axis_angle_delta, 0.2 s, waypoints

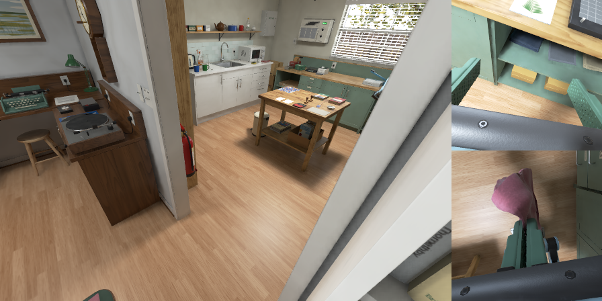R 562 -15 1032, 7 -11 -99, 0 -99 11, 3. L 653 234 989, 83 8 -56, 9 -100 0, 108. Base. Camera -2804 50 1604, 60 57 -57, 70 -71 3

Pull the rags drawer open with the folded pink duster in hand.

right position: 0.1 0.1 -0.1; rotation: -0.33 0.94 -0.09 0.2; gripper: 0.0
left position: 0.1 0.1 -0.1; rotation: -0.36 0.88 0.30 0.4
base: 8.5 -0.2 10.3
